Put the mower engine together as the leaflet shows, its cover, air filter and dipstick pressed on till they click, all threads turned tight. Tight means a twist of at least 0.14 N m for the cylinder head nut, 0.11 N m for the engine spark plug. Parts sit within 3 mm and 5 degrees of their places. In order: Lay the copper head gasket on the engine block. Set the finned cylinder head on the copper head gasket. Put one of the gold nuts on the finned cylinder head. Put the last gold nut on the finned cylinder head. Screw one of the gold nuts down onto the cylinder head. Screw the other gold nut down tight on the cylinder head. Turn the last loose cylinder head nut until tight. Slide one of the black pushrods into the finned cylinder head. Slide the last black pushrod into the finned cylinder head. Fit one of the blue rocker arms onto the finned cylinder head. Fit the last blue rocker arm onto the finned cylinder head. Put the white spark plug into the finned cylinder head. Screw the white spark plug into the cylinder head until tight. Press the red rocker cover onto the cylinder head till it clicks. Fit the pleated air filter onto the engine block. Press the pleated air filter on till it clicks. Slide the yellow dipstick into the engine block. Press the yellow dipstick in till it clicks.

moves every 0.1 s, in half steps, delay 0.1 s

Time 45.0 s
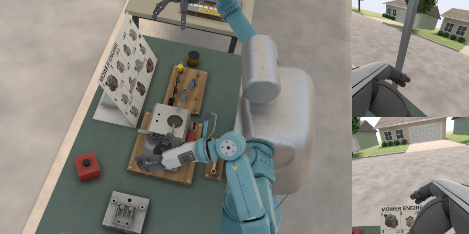C554 R513740531466566433411500546096t515488623i521606624m504606625e579766589 L504734391443558559571497571096t515512623i521394624m504394625e577750330

hold
B497504501
B490513504
B480525508
B472535511
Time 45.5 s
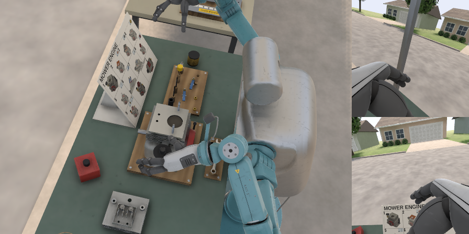C554 R515740527466566433411501545096t515488623i521606624m504606625e580766586 L506734387443558558570497571096t515512623i521394624m504394625e579750327

B468540512
B468540512
B471536510
B478527508
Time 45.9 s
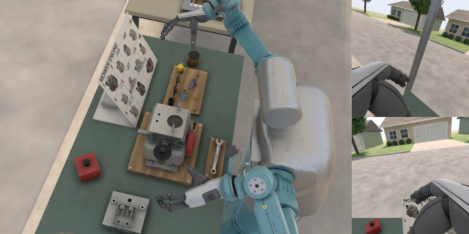C554 R523740502469566432409500542096t515488623i521606624m504606625e585766565 L519734361441558556567497574096t515512623i521394624m504394625e593750306

B488515505
hold
hold
hold
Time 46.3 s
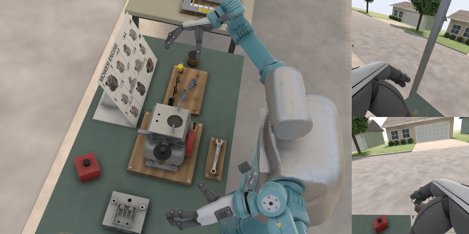C554 R525740494469566432409500541096t515488623i521606624m504606625e588766555 L524734354440558556566497575096t515512623i521394624m504394625e601750297

hold
hold
hold
hold
hold
